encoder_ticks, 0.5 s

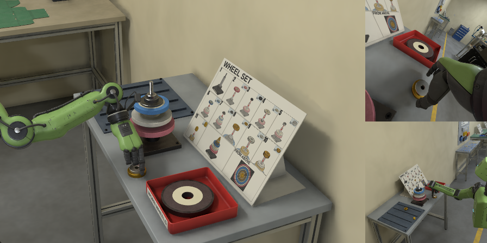R joints 30 43 72 -102 88, 489 -590 31, 10 -3 -99, -31 -95 0, 49, tips 15 3 124, 15 91 126, 6 44 74, -10 40 66. Torso joints 628. Base. Camera -304 -1609 930, 60 62 -50, 73 -69 2
2390,2539,2869,891,3048,49,15,3,124,15,91,126,6,44,74,-10,40,66,628,0,0,2048

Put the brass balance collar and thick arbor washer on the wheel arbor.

2373,2530,2852,929,3050,49,15,3,124,15,91,126,6,44,74,-10,41,65,628,0,0,2048
